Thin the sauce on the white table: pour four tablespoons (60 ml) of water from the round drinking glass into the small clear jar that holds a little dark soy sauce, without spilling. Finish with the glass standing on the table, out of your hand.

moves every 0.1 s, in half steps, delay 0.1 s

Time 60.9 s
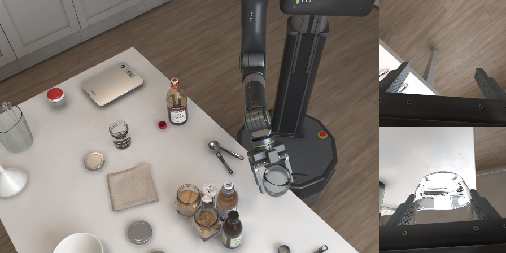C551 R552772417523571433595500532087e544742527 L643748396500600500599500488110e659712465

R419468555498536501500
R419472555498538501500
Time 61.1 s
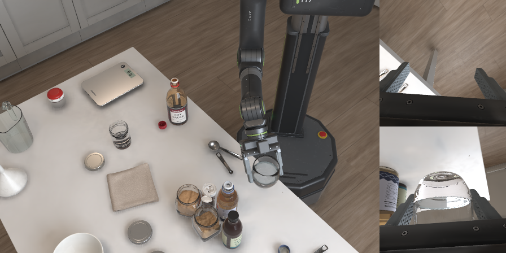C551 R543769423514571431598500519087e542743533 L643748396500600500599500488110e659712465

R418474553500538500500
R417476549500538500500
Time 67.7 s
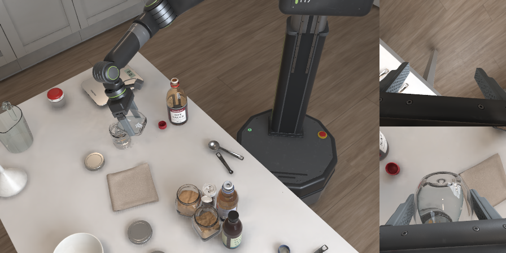C551 R441764470520595478494479403087e467700546 L643748396500600500599500488110e659712465

R493490504506500534500
R495494503504500526500
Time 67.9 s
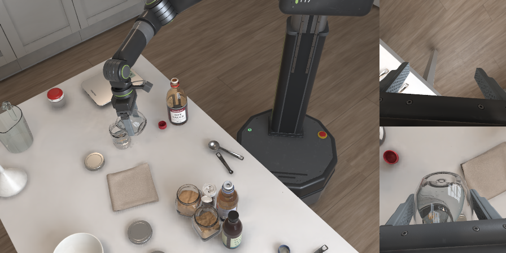C551 R440763470506598480497480402087e467701548 L643748396500600500599500488110e659712465

R498496501505500525500 L501498502
R506496499506496526500
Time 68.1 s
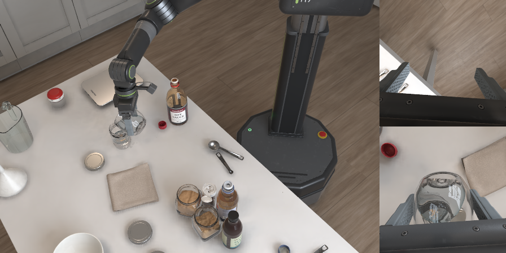C551 R440763470497598482498482402087e467702549 L643748396500600500599500488110e659712465

R515494494506492526500
R526492489504488526500
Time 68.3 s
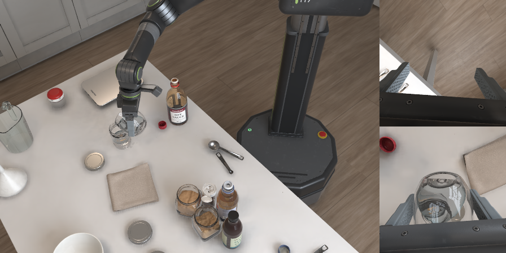C551 R441763469487598484503484401087e469704549 L643747396500600500599500488110e659712465

R538490482504484526500
R547488477502480527500
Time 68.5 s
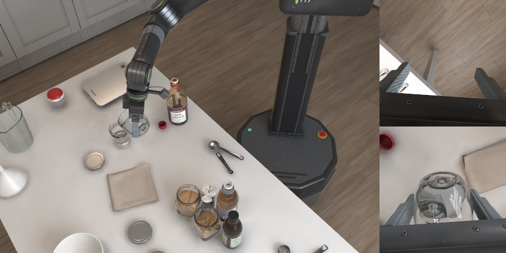C551 R445763467479596484510486402087e472708548 L643747396500600500599500488110e659712465

R553484471502478527500
R559484470501476525500
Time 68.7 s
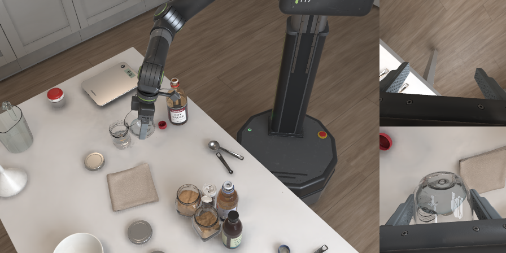C551 R450761464470594482520488403087e476713547 L643747396500600500599500488110e659712465

R562482468499474526500
R563480470497474527500
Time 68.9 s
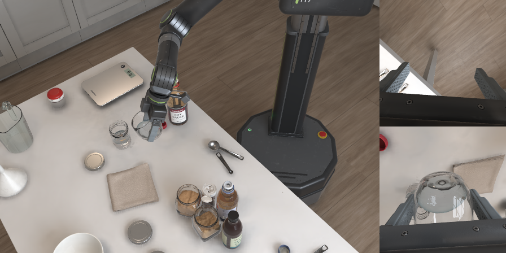C551 R457760460463590479531490405087e481719545 L643747396500600500599500488110e659712465

R560480472496474525500
R550484475496476525500
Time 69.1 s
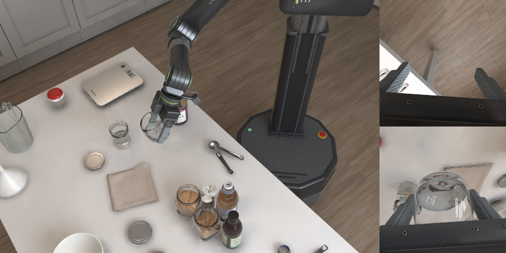C551 R463758457457586474541493409087e487725544 L643747396500600500599500488110e659712465

R542486480495480524500
R531488489494486522500
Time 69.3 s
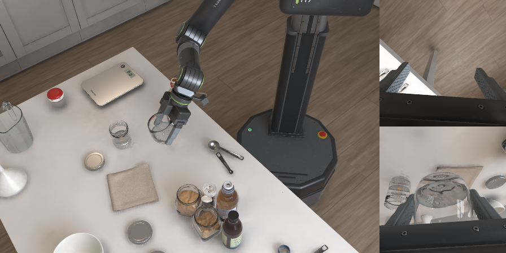C551 R468757455451582469548495413087e494729543 L643747396500600500599500488110e659712465

R522492494493488520500
R514496496494492517500
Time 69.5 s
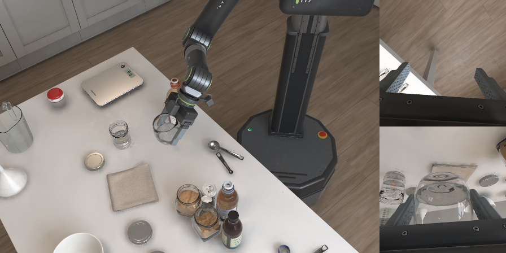C551 R470756454447577465553497415087e498732545 L643747396500600500599500488110e659712465

R508496498495496515500
R504496500497498511500
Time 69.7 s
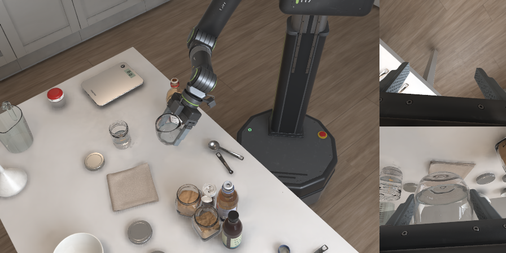C551 R471756453443573462554499416087e502734545 L643747396500600500599500488110e659712465

R502498503498498508500
hold
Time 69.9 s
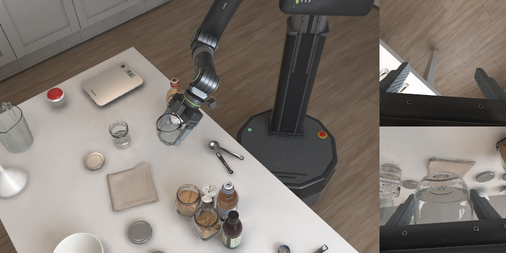C551 R471756453441571461555500416087e503735546 L643747396500600500599500488110e659712465

hold
hold
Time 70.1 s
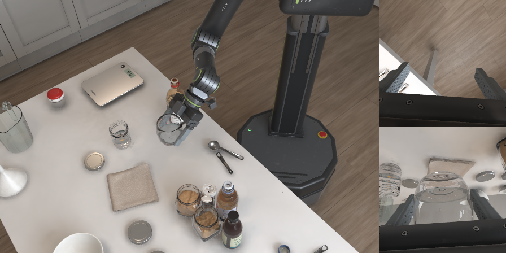C551 R471756453441571461555500416087e503735546 L643747396500600500599500488110e659712465

R507496500500498500500
R513496499500494500500
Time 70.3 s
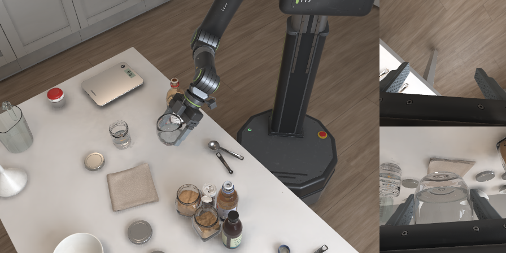C551 R471756453441571461555500417087e504735546 L643747396500600500599500488110e659712465

R524498497500488500500
R535500496500482500500
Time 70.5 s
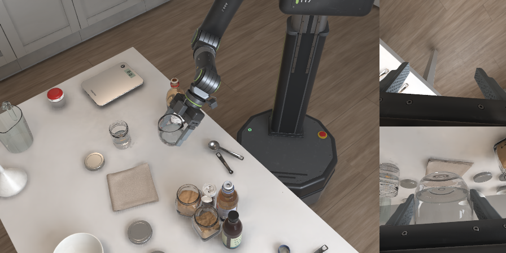C551 R473757453443571458559500419087e505736547 L643747396500600500599500488110e659712465

R551502491498474501500
R562504487498468501500
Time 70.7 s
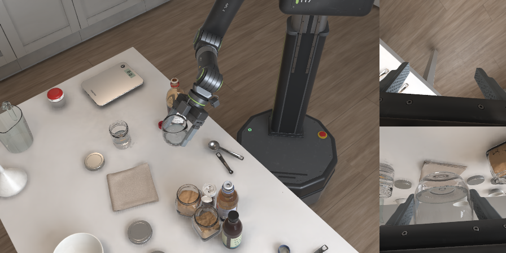C551 R478757452447571453566500425087e508737549 L643747396500600500599500488110e659712465

R570504482500466500500
R576504479500464500500
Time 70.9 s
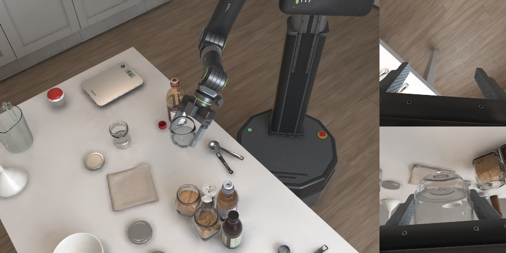C551 R486758450454571446576500434087e512739550 L643747396500600500599500488110e659712465

R578506475500464500500
R580508474500464500500
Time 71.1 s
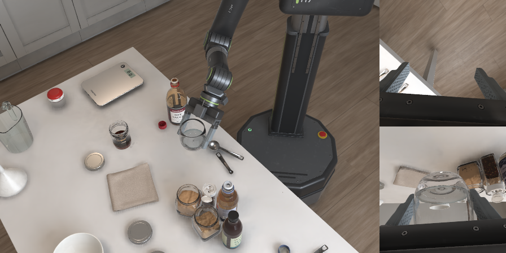C551 R494759447461571441584500445087e518741550 L643747396500600500599500488110e659712465

R581508471500464500500
R581510469500464500500
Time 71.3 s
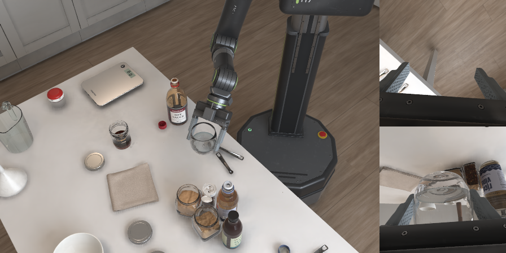C551 R503760444470571436591500458087e523742549 L643747396500600500599500488110e659712465

R580510467497464499500
R581510464499464498500
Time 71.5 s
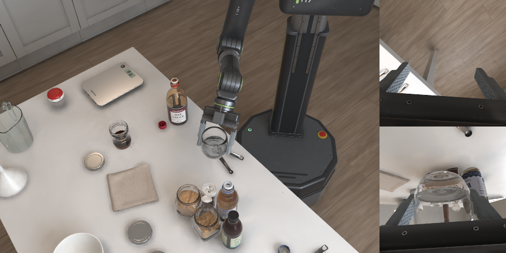C551 R512762440479571432596500470087e529743548 L643747396500600500599500488110e659712465

R580510462500466500500
R581512460500466500500
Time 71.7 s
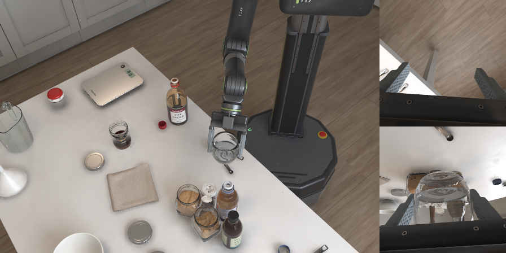C551 R520763435488571430599500483087e534744544 L643747396500600500599500488110e659712465

R581514460500464500500
R580514458500464500500
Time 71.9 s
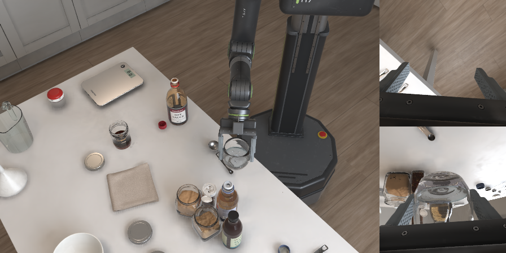C551 R529765431497571429600500497087e538744541 L643748396500600500599500488110e659712465

R579516456499464498500
R579518453499464498500
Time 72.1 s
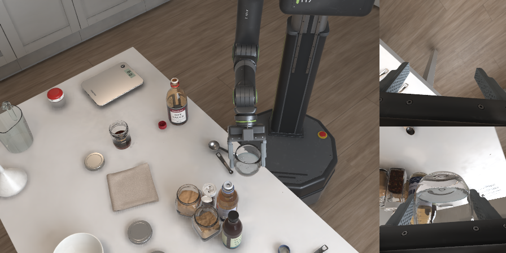C551 R538768425507571430599500510087e541744536 L643748396500600500599500488110e659712465

R577522453500464500500
R575524454500464500500
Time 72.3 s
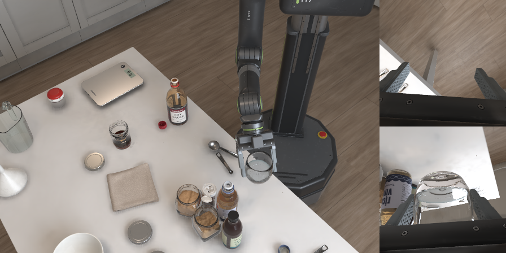C551 R547770420517571431597500524087e543743530 L643748396500600500599500488110e659712465

R572528453500464500500
R566532454500466500500
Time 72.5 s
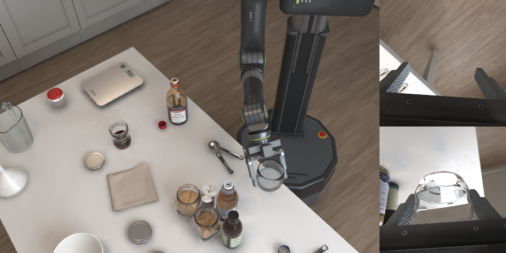C551 R555774414526571434593500537087e545741524 L643748396500600500599500488110e659712465

R552532462500472500500
R539530472499478498500
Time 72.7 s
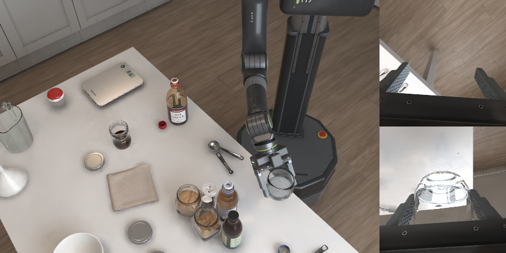C551 R562778410533571438588500548087e545739518 L643748396500600500599500488110e659712465

R525526483499484498500
R513522490500490500500
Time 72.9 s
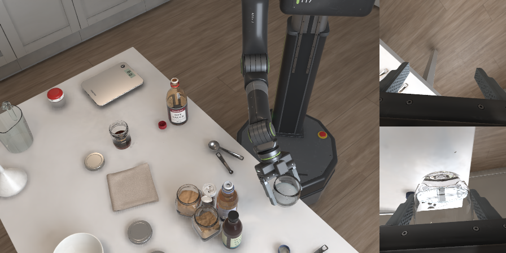C551 R565781407538570440585500553087e545738514 L643748396500600500599500488110e659712465

R506518494
R503516498
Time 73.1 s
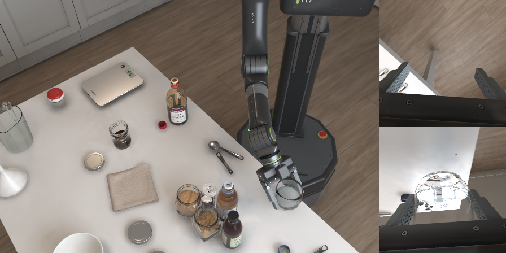C551 R566784406539571441584500555087e545737512 L643748396500600500599500488110e659712465

R503512501
R501508502
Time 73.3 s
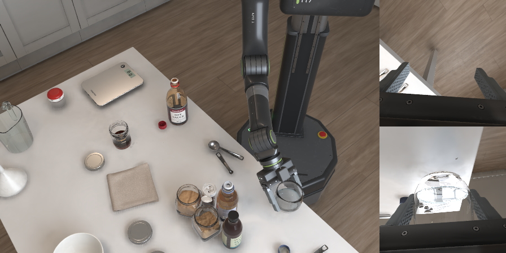C551 R566786406539571441584500555087e545737512 L643748396500600500599500488110e659712465

hold
hold
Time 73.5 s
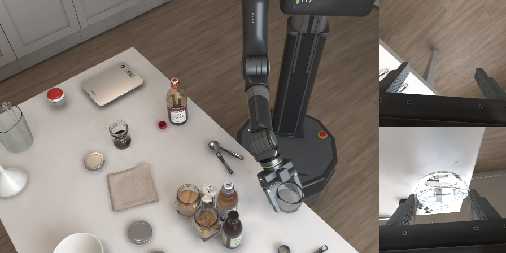C551 R566786406539571441584500555087e545736512 L643748396500600500599500488110e659712465

hold
hold
